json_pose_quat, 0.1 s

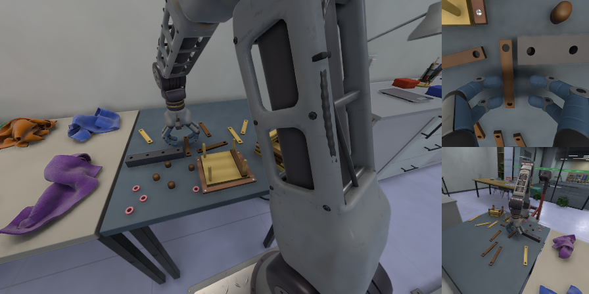R 830 140 16, 1 0 -100, 9 100 0, 41, tips 19 -28 131, 18 29 130, -18 29 131, -18 -29 130. Base. Head -20 39. Camera 330 161 375, 73 -27 -63, -34 -94 0
{"arm": {"position": [0.830, 0.140, 0.016], "rotation": [0.003, 0.043, 0.999, -0.002], "gripper": 0.041, "thumb": [0.019, -0.028, 0.131], "index": [0.018, 0.029, 0.130], "middle": [-0.018, 0.029, 0.131], "ring": [-0.018, -0.029, 0.130]}, "base": [0.000, 0.000, 0.000], "head": [-0.350, 0.679]}

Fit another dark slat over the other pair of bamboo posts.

{"arm": {"position": [0.829, 0.131, 0.023]}}
